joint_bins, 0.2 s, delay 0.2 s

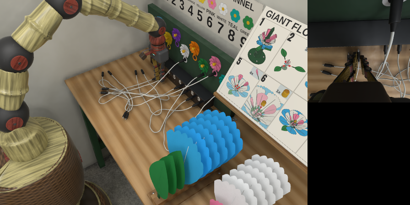R joints -8 25 25 78 -1 49 4, 685 94 37, 5 0 -100, 8 -100 1, 10. Torso joints 71. Camera 179 -831 919, 32 63 -71, 88 -48 -4

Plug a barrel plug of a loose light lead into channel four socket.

128 131 126 124 128 130 128 1 128
